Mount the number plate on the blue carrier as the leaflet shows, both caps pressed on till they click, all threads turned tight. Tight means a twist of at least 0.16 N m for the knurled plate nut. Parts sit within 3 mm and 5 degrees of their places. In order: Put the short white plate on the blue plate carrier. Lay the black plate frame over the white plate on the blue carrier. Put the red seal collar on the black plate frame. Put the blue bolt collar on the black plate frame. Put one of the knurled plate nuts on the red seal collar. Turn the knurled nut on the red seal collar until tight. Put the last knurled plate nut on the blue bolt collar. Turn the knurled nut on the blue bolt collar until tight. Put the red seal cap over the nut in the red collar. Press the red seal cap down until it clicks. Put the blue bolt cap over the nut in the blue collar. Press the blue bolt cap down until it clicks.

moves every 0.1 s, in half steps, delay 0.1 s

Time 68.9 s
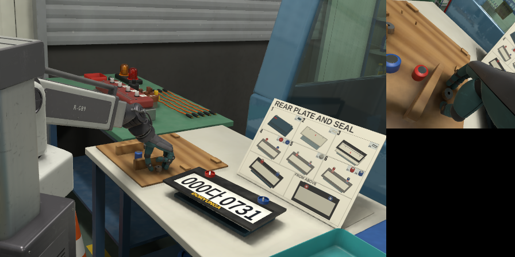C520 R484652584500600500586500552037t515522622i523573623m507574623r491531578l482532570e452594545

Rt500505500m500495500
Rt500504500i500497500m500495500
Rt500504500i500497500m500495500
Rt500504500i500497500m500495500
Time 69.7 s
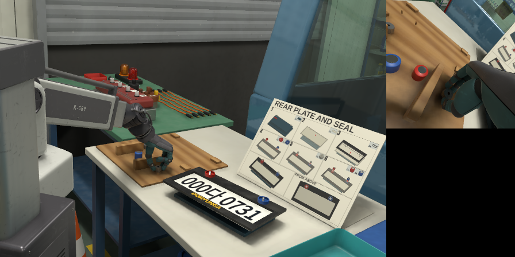C520 R484652584500600500586500552019t515530622i523566623m506562624r491531578l482532570e452594545

Ri500495499
Ri500495499
Rt500501500
Rt500505499i500502501m500499500
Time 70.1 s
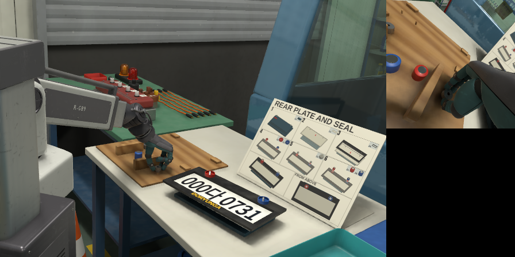C520 R484652584500600500586500552019t515528622i523562622m506563623r491531578l482532570e452594545

Rt501510497i500501500m500497499r500499496l501500498
Rt501507498i500499500l502499496
R503488500t500506498i499496499m500495498r500499496
R504464499t500506498i499495499r500499496l501499496
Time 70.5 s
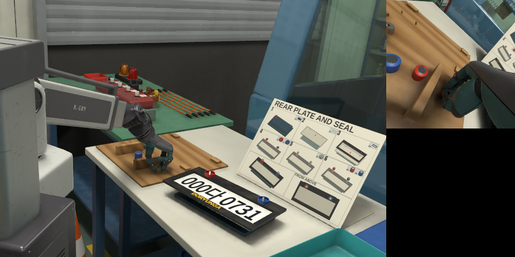C520 R484652584500600500586500552016t516532622i524563623m506563623r491531576l482532568e452594545

R509434495500498500500t500508498i499495499m500494498r500499496l501499496
R515408493500496500500r500499496l501500496
R529408492500482500500t501510497r500499496l501500496
R548426493500458500500t501512497i499495499m499494498r500499496l501500497
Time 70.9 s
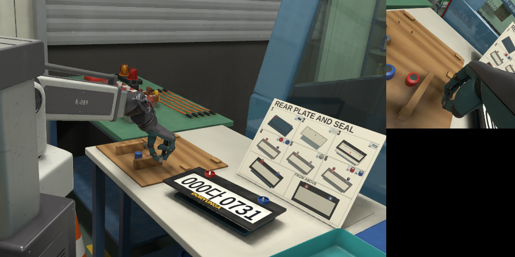C520 R485642583500600500585499553016t515531622i523562623m507562622r492530572l483530563e453583543

R559454494498440501500t501513496i499494499r500499496l501500497
R560478496500430500500m499493497r500499496
R559492494500426500500m500493497r500500496l500500498
R555494489502424499500
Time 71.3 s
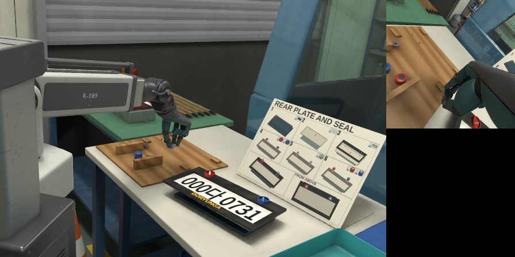C520 R496628581500600499558501581015t515532622i523562623m506561623r492528568l484530558e469574537

R553494489502424499500
R550496486500424500500r500500497
R548496483500424500500
R544496481501424502500
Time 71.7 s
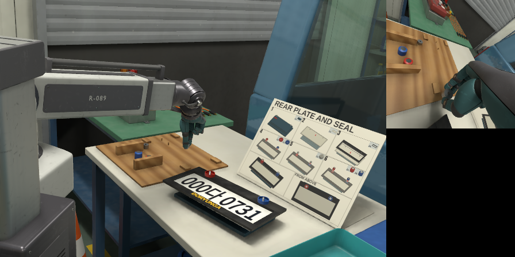C520 R507626579500600500507500600015t515532622i523562623m506561622r492528565l483530557e491573534

R540496476500424500500
R539496475498424501500
R536496471498424501500
R535498470498426501500
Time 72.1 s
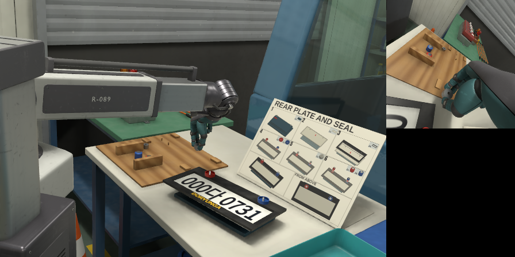C520 R516625574500600501453499588015t515532622i523561623m506561622r492528564l483530557e513573535

R531498468497424500500
R528496465497424500500
R526496462497426500500
R521498463497432500500
